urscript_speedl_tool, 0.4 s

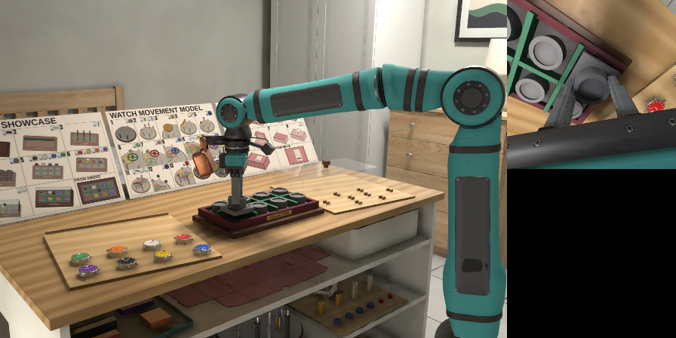R -40 391 1312, 0 100 0, -9 0 -100, 47. Base. Camera 485, 0 23 97, 100 -1 0

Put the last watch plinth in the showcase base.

speedl(in_tool([0.000, -0.006, 0.033, 0.00, 0.00, 0.00]), a=5)
rq_move(155)
set_base([0.000, 0.000, 0.000])
